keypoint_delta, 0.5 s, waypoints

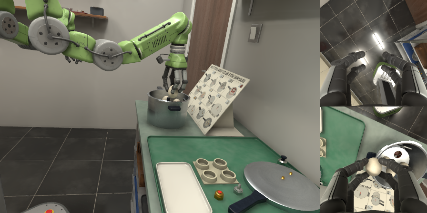R 79 217 858, 3 100 0, -52 2 85, 22, tips 19 -19 146, 18 19 146, -18 18 146, -18 -18 146. L -518 216 1344, 8 98 19, 91 0 -41, 40, tips 18 28 147, 18 -28 146, -18 -28 146, -18 28 146. Base. Camera 409, 3 33 94, 99 -10 0

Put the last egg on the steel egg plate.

R446527590491500513522499494t500506498i500492497m500494498r500506498 L500500501503501497495501501t500500500i500500500m500500500r500500500 B500500500
